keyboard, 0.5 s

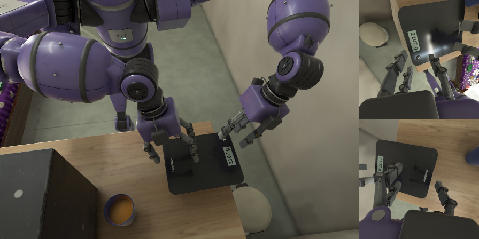R 14 536 231, 31 92 -22, -95 27 -17, 95. L 185 533 295, -33 94 -11, -92 -34 -16, 55. Camera 664, 4 84 54, 100 -5 0

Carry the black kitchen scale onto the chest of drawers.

R> d8 f30 w1 L> a7 f29 s2
